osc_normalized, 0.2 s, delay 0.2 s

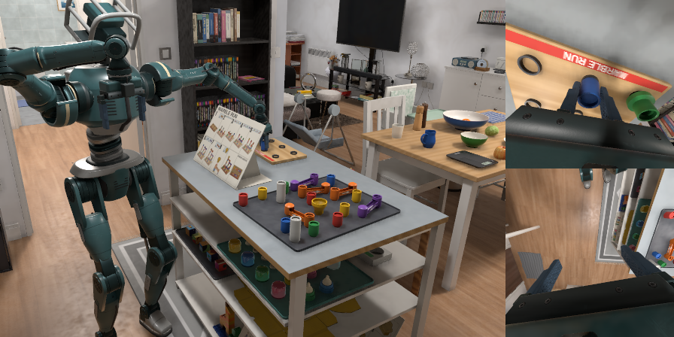R 443 -187 431, 0 0 -100, 0 100 0, 110. L 156 772 51, 3 17 -98, -98 20 1, 35. Base. Camera 1546 -837 779, -63 68 -38, 74 68 1

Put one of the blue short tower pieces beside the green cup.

[0.000, 0.000, 0.000, 0.000, 0.000, 0.000, -1.00, 0.000, 0.000, 0.000, 0.000, 0.000, 0.000, 0.57, 0.000, 0.000, 0.000]
